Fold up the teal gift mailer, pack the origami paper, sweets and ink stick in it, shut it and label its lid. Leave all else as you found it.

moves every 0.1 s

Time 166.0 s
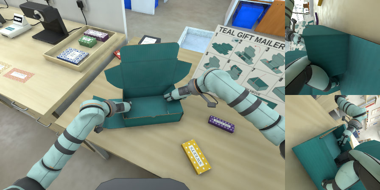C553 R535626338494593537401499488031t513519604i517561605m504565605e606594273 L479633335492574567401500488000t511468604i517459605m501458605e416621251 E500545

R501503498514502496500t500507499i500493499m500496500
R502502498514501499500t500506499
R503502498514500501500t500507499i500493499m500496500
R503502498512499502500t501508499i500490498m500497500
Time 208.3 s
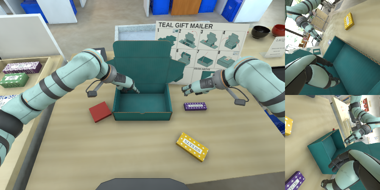C553 R550608333500593538400500500030t512518605i518561605m503561605e617586265 L484610338499597526400500497015t513464604i518414605m503459606e404586287 E500545

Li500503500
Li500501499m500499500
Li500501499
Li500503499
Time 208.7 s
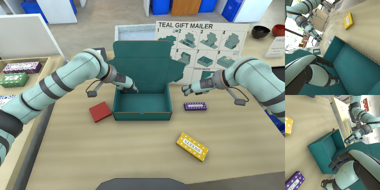C553 R550608333500593538400500500030t512518605i518561605m503561605e617586265 L484610338499597526400500497013t513463605i518418605m503458605e404586287 E500545

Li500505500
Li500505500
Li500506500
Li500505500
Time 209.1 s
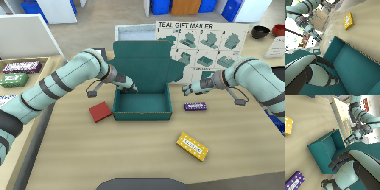C553 R550608333500593538400500500030t512518605i518561605m503561605e617586265 L484610338499597526400500497009t513463605i518425605m503458606e404586287 E500545

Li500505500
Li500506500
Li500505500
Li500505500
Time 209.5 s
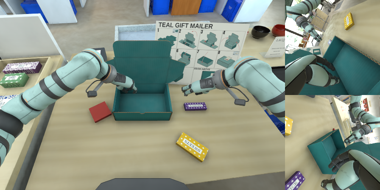C553 R550608333500593538400500500030t512518605i518561605m503561605e617586265 L484610338499597526400500497006t513463605i518431605m503458606e404586287 E500545

Li500505500
L497498498500499500500t500509500i500517500m500490500
L488496496500495500500t500513500i500510500m500485500
L478494493500490500500t500519500i500501500m500483500
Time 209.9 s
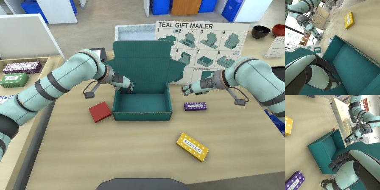C553 R550608333500593538400499500030t512518605i518561605m503561605e617586265 L480610337498597526400500491013t513471605i518444605m503448605e401586286 E500545

L470494490500486500500t500521500i500488500m500484500
L466495489500484500500t500522500i500483500m500484500
L465496489500484500500t500521500i500482500m500483501
L465498490500484500500t500520499i500482500m500480500
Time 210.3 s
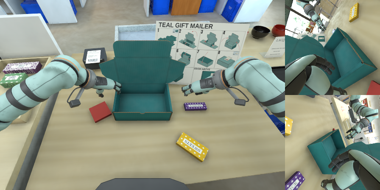C553 R550608333500593538400499500030t512518605i518561605m503561605e618586265 L465608333492597525405500467057t513496605i518424606m503428606e390583277 E500545

L466500490500484500500t500518498i500484499m500480500e478497475
L468502490500484500500i500490498e481499475
L474510492500487500500
L481519494500491501500
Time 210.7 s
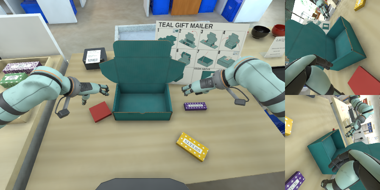C553 R550608333500593538400500500030t512518605i518561605m503561605e618586265 L452612329487597523415501448081t513510603i518414605m503411606e381582266 E500545

L490522497
L498519499500499500500
L500510499
hold
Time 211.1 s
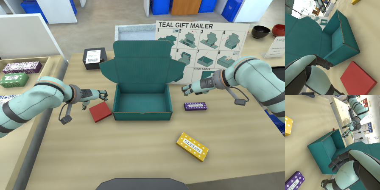C553 R550608333500593538400500500030t512518605i518561605m503561605e618586265 L450619329486597522416501446081t513511603i517415605m503411606e381586261 E500545

hold
L500500499
L500509499
L501519498
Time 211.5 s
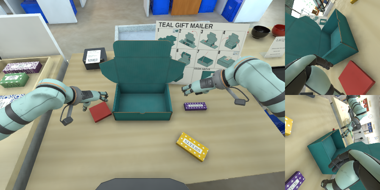C553 R550608333500593538400500500030t512518605i518561605m503561605e618586265 L451622329486597522416501446081t513511603i517415605m503411606e381587261 E500545

L500525498499500501500
L500527499
L500523499500501500500
L500516498
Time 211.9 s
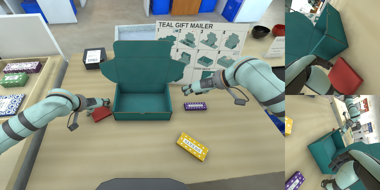C553 R550608333500593538400500500030t512518605i518561605m503561605e618586265 L450633328486597521415499447081t513511603i517414605m503411606e383593258 E500545

L500508498
L500502499i500496499
hold
hold
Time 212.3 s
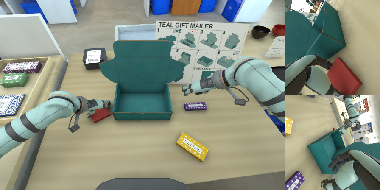C553 R550608333500593538400500500030t512518605i518561605m503561605e618586265 L451635328486597521415499447081t513511603i517412605m503411606e384594257 E500545

Lt500497501i500502501m500502500
Lt500495502i500505501m500504500
hold
Lt500496501i500504500m500504500
Lt500501500i500499500m500504500
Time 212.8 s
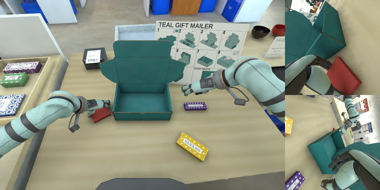C553 R550608333500593538400500500030t512518605i518561605m503561605e618586265 L451635328486597521415499447079t513507604i517416605m503415606e384594257 E500545

hold
Lt500499500i500500501m500499499
Lt500489502i500507501m500501500
Lt500481503i500512501m500503500
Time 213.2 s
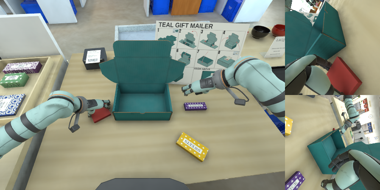C553 R550608333500593538400500500030t512518605i518561605m503561605e618586265 L451635328486597521415499447078t513507604i517416606m503416605e384594257 E500545

Lt500477503i500515502m500506501
Li500514501
L500498499m500506500
hold
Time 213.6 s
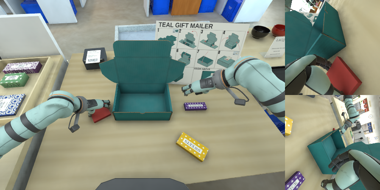C553 R550608333500593538400500500030t512518605i518561605m503561605e618586265 L451635328486597521415499447076t513505605i518418606m503417605e384594257 E500545

Lt501479502
L500499499
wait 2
L500491499e501500501
L500480500
L500468499
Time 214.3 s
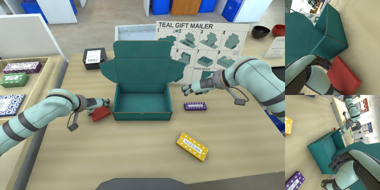C553 R550608334500593538400500500030t512518605i518561605m503561605e618586265 L451631328486597522415499447075t513505605i518417605m503417605e383593258 E500545

L501459499
L506455501500502500500
L512456503500505500500
L524469506500510500500
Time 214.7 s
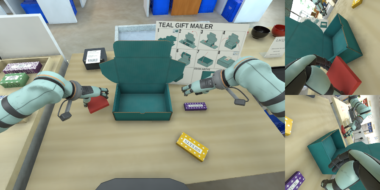C553 R550608334500593538400500500030t512518605i518561605m503561605e618586265 L453612329486596522414499450075t513505605i518417605m503417605e381583266 E500545

L535483508500515500500
L540491510500518499500e528506531
L540496510500518499500e530509528
L539500509500518500500e531507526
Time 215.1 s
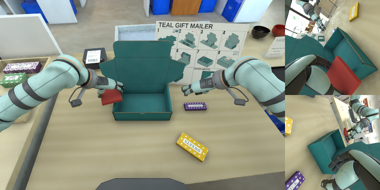C553 R550608333500593538400500500030t512518605i518561605m503561605e617586265 L470608334492597525404499473075t513505605i518417605m503417605e392584279 E500545

L538502508500518500500
L534503507500516499500
L528503506500513499500
L515501503501507499500
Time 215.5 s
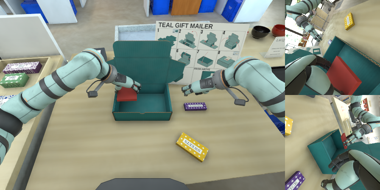C553 R550608333500593538400500500030t512518605i518561605m503561605e617586265 L485610338499597525400499498075t513505605i518417605m503417605e405585289 E500545

L504499500
hold
hold
hold
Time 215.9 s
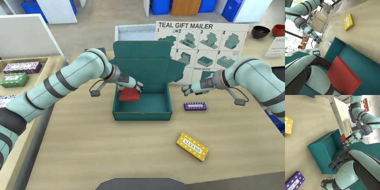C553 R550608333500593538400500500030t512518605i518561605m503561605e618586265 L487610338500597526400500499075t513505605i518417605m503417605e406586289 E500545

hold
L499499499
L498499499
hold
hold
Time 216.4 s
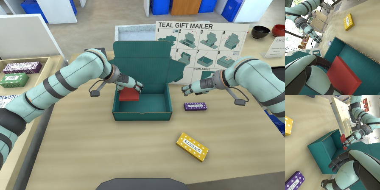C553 R550608333500593538400500500030t512518605i518561605m503561605e617586265 L486611338500597526400500499075t513505605i518417605m503417605e406586289 E500545

hold
L499508499
L499519500
L500526499t501480502i499514502m500507501
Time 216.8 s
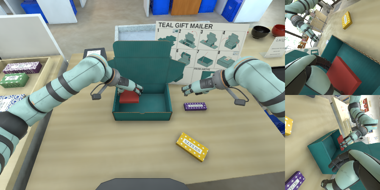C553 R550608333500593538400500500030t512518605i518561605m503561605e617586265 L486617338500597526400500499075t513505605i518417605m503417605e406588287 E500545

L500531499
L499532499
L499529498
L499523498
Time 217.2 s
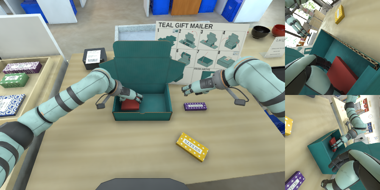C553 R550608333500593538400500500030t512518605i518561605m503561605e617586265 L486631338500597526400500499075t514505605i517417606m503417606e408595283 E500545

L499516499t500485502i500510501m500505500e506511495
L500507499t500495501i500503501m500502500
Lt500501500i500499500m500499500
Lt500501500i500498500m500498500
